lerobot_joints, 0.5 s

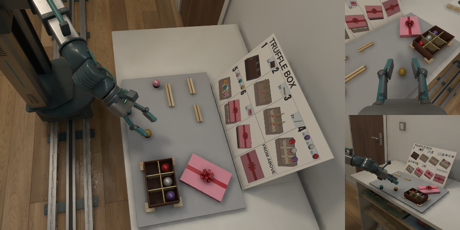R joints 66 80 77 73 -138 37 -54, 441 -661 95, 65 -49 -58, -60 -80 0, 46. Torso joints 642. Camera 388 -1014 837, 17 45 -88, 98 -18 9
{"j1.pos": 66.2, "j2.pos": 80.0, "j3.pos": 76.6, "j4.pos": 73.1, "j5.pos": -138.0, "j6.pos": 36.6, "j7.pos": -53.7, "grip.pos": 48, "t1.pos": 642.4}

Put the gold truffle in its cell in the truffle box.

{"j1.pos": 66.0, "j2.pos": 79.1, "j3.pos": 73.6, "j4.pos": 70.1, "j5.pos": -137.2, "j6.pos": 35.0, "j7.pos": -54.2, "grip.pos": 53, "t1.pos": 642.4}
